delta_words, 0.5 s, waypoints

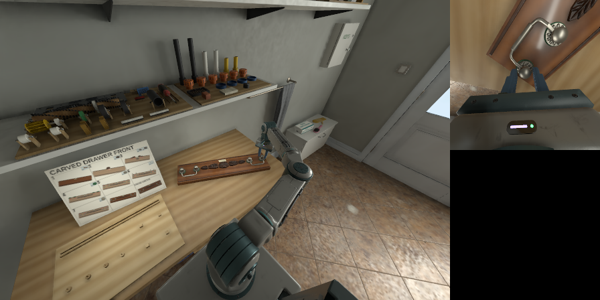R 254 708 737, -1 100 0, -84 -1 55, 32. Base. Camera 768, 0 67 75, 100 0 0

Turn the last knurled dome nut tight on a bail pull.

R right 0 ccw 28 B500500500
